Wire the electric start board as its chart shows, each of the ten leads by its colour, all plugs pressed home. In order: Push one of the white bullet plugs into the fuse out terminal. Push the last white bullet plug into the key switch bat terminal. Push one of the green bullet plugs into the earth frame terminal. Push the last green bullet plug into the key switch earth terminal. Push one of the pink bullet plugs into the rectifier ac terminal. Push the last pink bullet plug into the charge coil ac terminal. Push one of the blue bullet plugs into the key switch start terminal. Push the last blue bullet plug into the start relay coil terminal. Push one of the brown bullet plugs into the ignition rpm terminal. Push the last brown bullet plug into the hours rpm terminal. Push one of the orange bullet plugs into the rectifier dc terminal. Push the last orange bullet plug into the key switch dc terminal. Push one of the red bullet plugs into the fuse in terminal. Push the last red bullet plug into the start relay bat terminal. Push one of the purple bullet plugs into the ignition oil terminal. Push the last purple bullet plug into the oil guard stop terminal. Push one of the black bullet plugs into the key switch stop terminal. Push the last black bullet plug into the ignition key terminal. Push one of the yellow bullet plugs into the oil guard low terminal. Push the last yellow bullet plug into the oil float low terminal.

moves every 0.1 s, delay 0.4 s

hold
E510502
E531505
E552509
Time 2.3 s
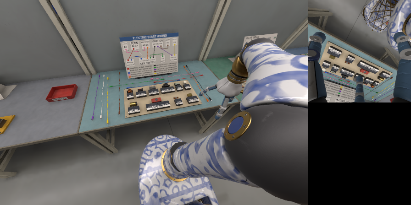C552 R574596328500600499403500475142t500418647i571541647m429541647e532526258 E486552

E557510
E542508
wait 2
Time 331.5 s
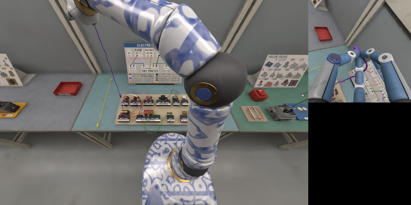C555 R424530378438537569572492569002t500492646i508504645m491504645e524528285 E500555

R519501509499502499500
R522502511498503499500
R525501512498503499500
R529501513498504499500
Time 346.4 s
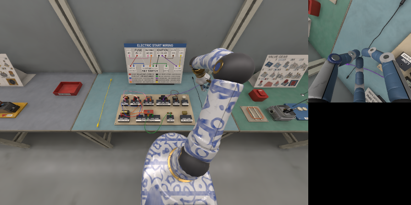C555 R594636384557582500418557500007t500492647i512507647m488507646e555544313 E500555

R503508513500498500500
R505515524501493500500
R508522534503488499500e510519518
R510527542504482497500e510523519
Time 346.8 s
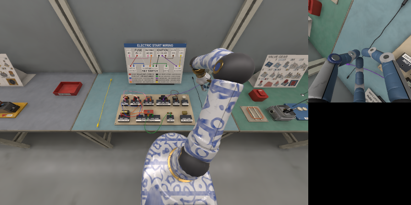C555 R595637385557582500418557499007t500492647i512507647m488507646e555544314 E500555

R511529546505478495500e508524519
R511529546505476493500
R511529545506475492500
R511530547506474490500
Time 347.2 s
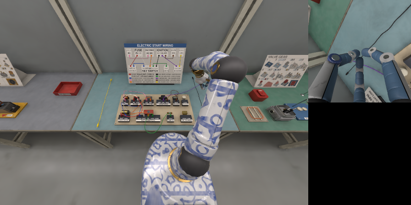C555 R598647401558580514421560485007t500492647i512507647m488507646e558552322 E500555

R511530546506476488500
R509532544505480489500
R508534540504483490500
R506533528504489493500
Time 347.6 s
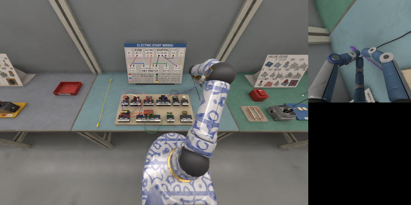C555 R603659421558571540438570464007t500492647i512507647m488507646e560564330 E500555

R502529515503494496500
R500519506e502518505
R501511502
R501505500
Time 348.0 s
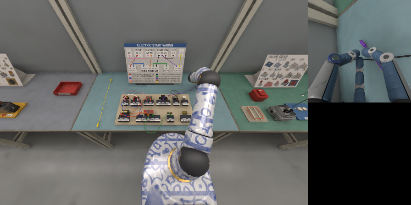C555 R606672435557563553454578457007t500492647i512507647m488507646e559581339 E500555

hold
hold
hold
R502501501
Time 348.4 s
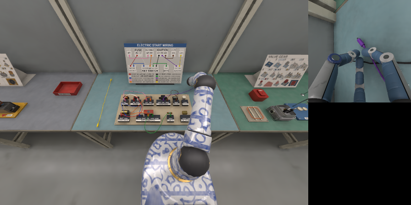C555 R606677437557561555456579457007t500492647i512507647m488507646e559586341 E500555

R504503502500501500500
R508505505500502500500
R510507507500503501500
R511509508500503501500
R510510507500503500500
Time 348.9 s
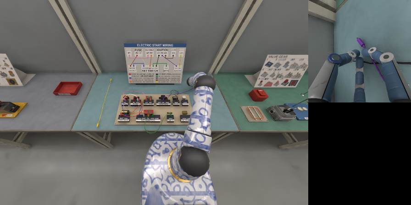C555 R607678437557561555456579457007t500492647i512507647m488507646e560587341 E500555

R508510505
R505509503
R502506501
R500504500
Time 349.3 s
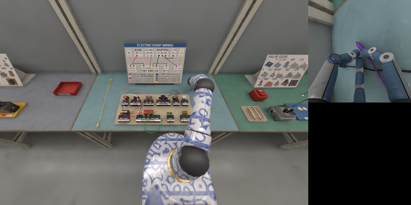C555 R612682440559562552453578459007t500492647i512507647m488507646e562596342 E500555

Ri500503501m500502502
Ri500505501m500504502
Ri500507501m499506502
Rt500501499i500509501m498508502
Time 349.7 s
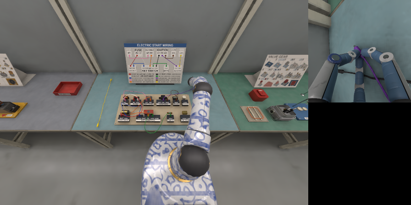C555 R613684441559562552453579460006t500492647i512505646m488505646e562599343 E500555

Ri490501497m508500498
R500503500i483493490m517493490
Rm516493490
Rt500500501i488496493m513496492
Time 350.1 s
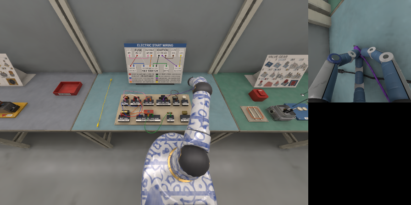C555 R613684441559561552454579460006t500492647i512506646m489506647e562599343 E500555

Rt500502500i488498493m512498493
Rt500503500
Rt500504499
hold
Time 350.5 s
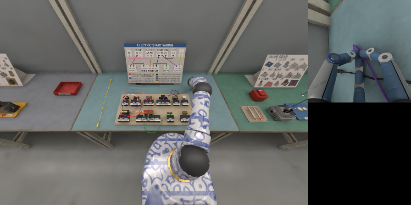C555 R613685441559562552454579460002t500491647i509503645m492503645e562599343 E500555

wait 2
R501498500
R500493500
R500484499
R498475496
R493468486500501504500
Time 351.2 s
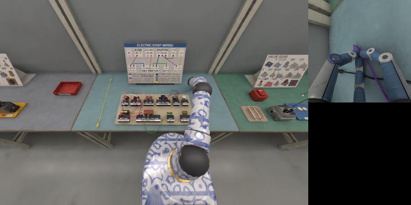C555 R613684441559562552454579460002t500492647i508505645m492504645e562599343 E500555

R487465474500503509500
R481470461501505514500e507440475
R476477453501506519500
R475484450500508523500
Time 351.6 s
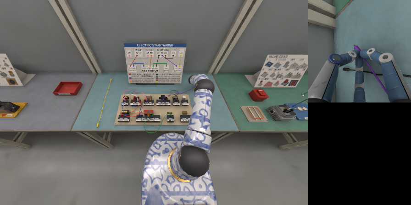C555 R611673437557564552450577460002t500492647i508505645m492504645e562588340 E500555

R475488450499509526500t500499499
R475491450498510528500
R476493451497511528500t500499498
R475494452496512529500
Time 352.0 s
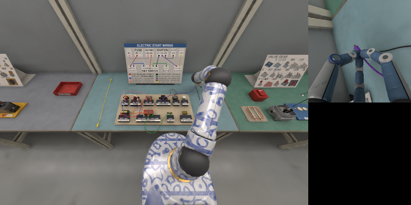C555 R602665420545575549431564467002t500492647i508505645m492504645e565564329 E500555

R475495453495513529500t500501499
R476495453494513529500t500503501
R476494453493513529500
R476494452492513528500
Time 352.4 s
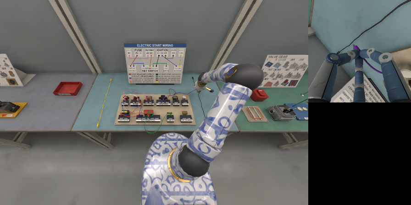C555 R591662399520589542407530479002t500491646i508504644m492503645e575552312 E500555

R476494453491512527500e532508459
R475494452490512526500e528509459
R475494450489512525500t500501499
R473495449489510523500t500501498
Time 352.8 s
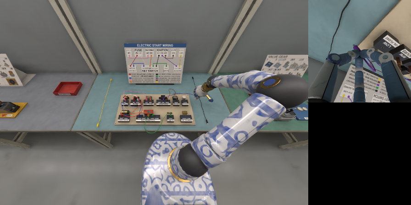C555 R580659378491594532400491498002t500492647i508504644m492504645e588550294 E500555

R473496450489509520500
R477501456491507515500t500502498
R481506465494504511500
R489509480
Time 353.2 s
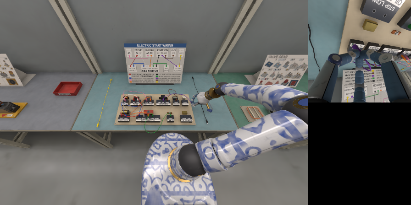C555 R567656354462590522412457521000t500491646i507504644m493503644e596551277 E500555

R496509492
R499505498499500501500
hold
R500500500
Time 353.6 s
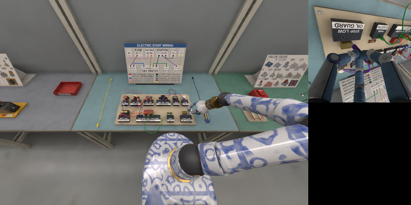C555 R561658342452586518419449529000t500491646i507504644m493503644e598552269 E500555

hold
R500501501
R498504501501500502500
R496508502501500503500t500501501
R496510503502500504500
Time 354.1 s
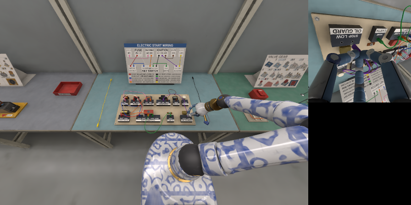C555 R560660341451586517419448529000t500491646i507504644m493503644e599553269 E500555

R495511504502500505500t500502502
R496508503t500503501
R497505503t500503500
R497504504t500504497
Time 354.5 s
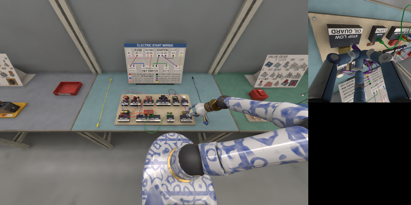C555 R559662342449584518421446528000t500491647i507504644m493503644e603558270 E500555

R497504504
R498504504
R498504504
R497504504
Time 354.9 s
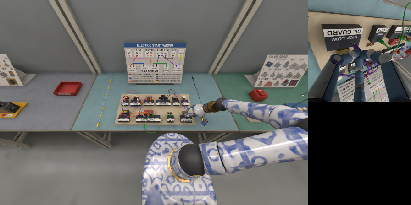C555 R558665344446582519423442528000t500492649i507505644m493504644e605561272 E500555

R498504503
R501503500500500498500
R505502497499500496500
R506501495498500495500
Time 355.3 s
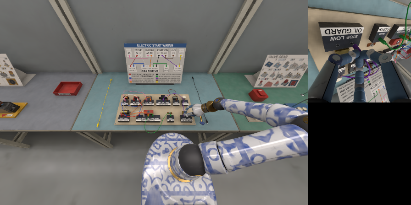C555 R556667346446582519423442528000t500492647i507505644m493504644e605562274 E500555

R506502495498500495500t500499500
hold
hold
R500502499
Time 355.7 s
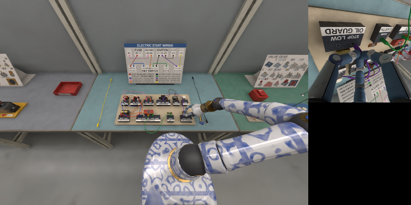C555 R558668345448584519421445528001t500493647i506507644m492505645e604560275 E500555

hold
hold
R500500500
R500498499
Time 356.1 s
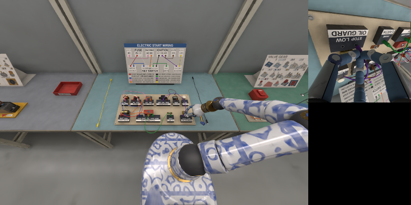C555 R559668345451585518420448529002t500492647i507507644m492505645e603558275 E500555

R500495499
R500492499
R501488498
R502486496
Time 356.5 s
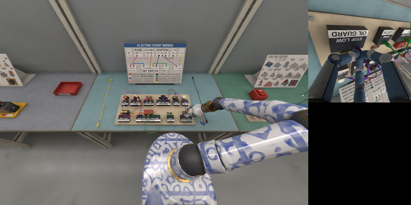C555 R559668344451585518420448529001t500492647i507505644m492504644e602558275 E500555

R503487495t500501499
R502489496t500502499
R501492497t500502498
R501495498t500503498
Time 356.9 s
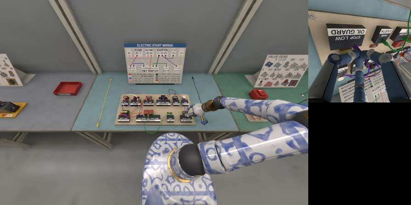C555 R559663343452586518419448529000t500491647i506505643m493503644e600555272 E500555

hold
Rt500500501
hold
hold
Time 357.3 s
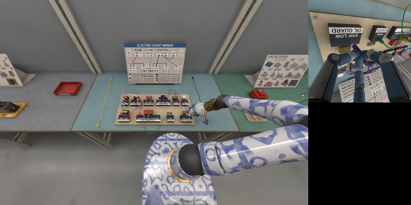C555 R560660342452586518419448529000t500492646i506505643m493503644e599553269 E500555

Rt500502499
hold
R498503501t500503498
R496507501
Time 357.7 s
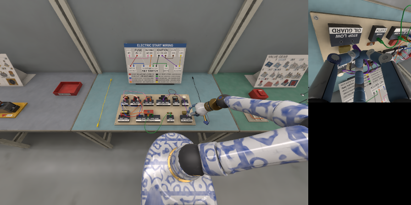C555 R560660342451586518419448529001t500491647i506505643m493503644e599553269 E500555

R495510502
R496510503500500501500
R496508503
R498505503
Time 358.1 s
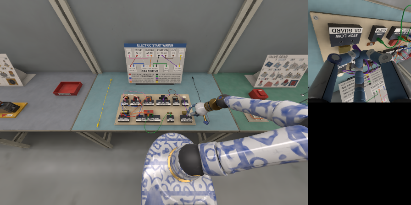C555 R559661342451586518419448529000t500492647i506505643m493503644e600554270 E500555

R498503503
R498504504
R498504504
R498504503
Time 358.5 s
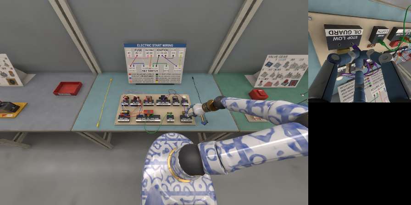C555 R558664343450585517420447529000t500492646i506505643m493503644e601556273 E500555

R498504503
R498504504
R501504501500500499500
R504503497
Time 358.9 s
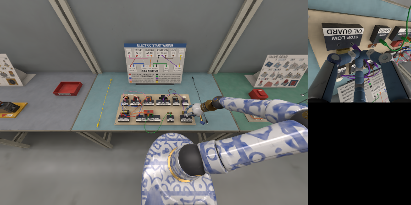C555 R557666345450585517420447529000t500492646i506505643m493503644e602557276 E500555

R506502495
R506502495t500500501
R504502497499500499500
hold
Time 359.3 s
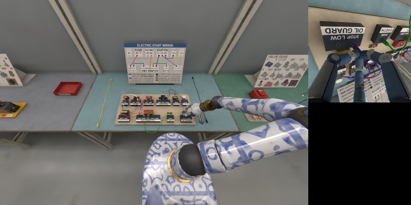C555 R557668345451585518419448529000t500492646i506505643m493504644e602558277 E500555

hold
hold
hold
hold
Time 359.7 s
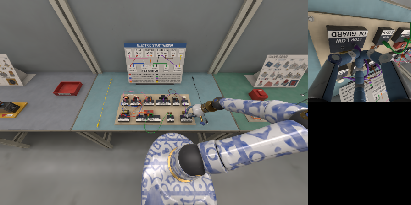C555 R559668344452586517419449529001t500492647i507505643m492504644e602558276 E500555

hold
hold
hold
R501505500
R501508500
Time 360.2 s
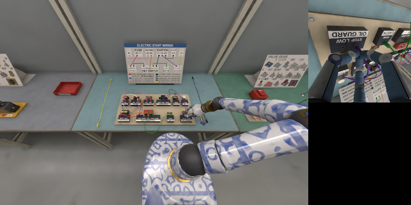C555 R559668344452586517419449529001t500492647i507505643m492504644e602558276 E500555

R501509500
R501508500
R501508500t500500499
R501507499
hold
Rm509495495
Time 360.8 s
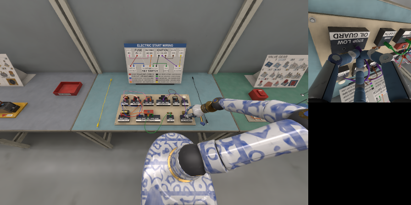C555 R559670344451586517419448529002t500492647i507506644m493505644e603560277 E500555

R499502500
R498498500
R498495500
R498492500
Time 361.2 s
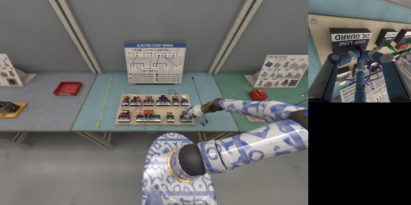C555 R560671344451586518419448529004t500492646i508509644m492508644e604560277 E500555

Ri490497494
R500497500m509498495
Rm509498495
hold
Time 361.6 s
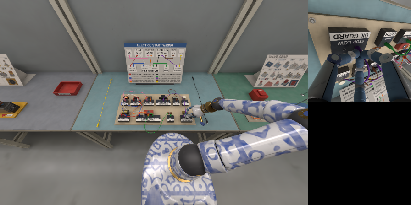C555 R559669344452586517419449529001t500492646i507505643m492504644e602558276 E500555

Ri508505503m494503500
Ri511507503m492505499
Ri512507503
Ri505502502m496502502
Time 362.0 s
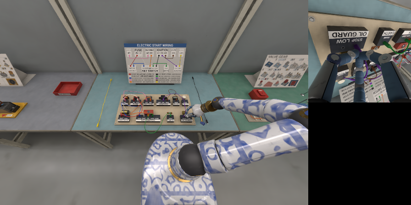C555 R559668344452586517419449529000t500491647i504504642m493504644e602558276 E500555

Ri500498502m501500503
Ri497497501m503499502
Rm503499501
Ri498498500m501499501
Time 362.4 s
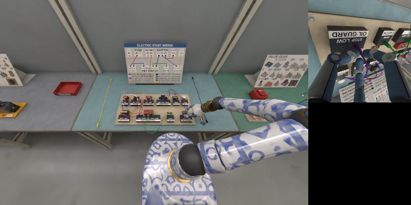C555 R559668344452586517419449529013t500492646i515511645m486508643e602558276 E500555

hold
hold
hold
R501496500
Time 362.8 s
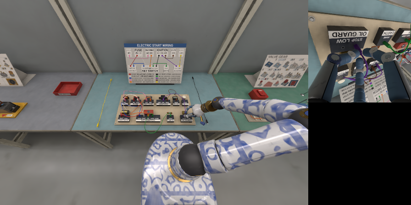C555 R559668344452586517419449529008t500492646i512507646m488507646e602558276 E500555

R503491499
R506483499
R508477500498501500500
R507477503487507496500
R504479506475513491500
R501482510469516487500
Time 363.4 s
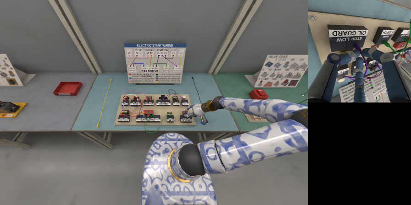C555 R560666344452586517419449529008t500492646i512507647m488507647e601556274 E500555

R501484511469517486500
R501486511471516485500
R501488511475514484500
R500491509481511487500
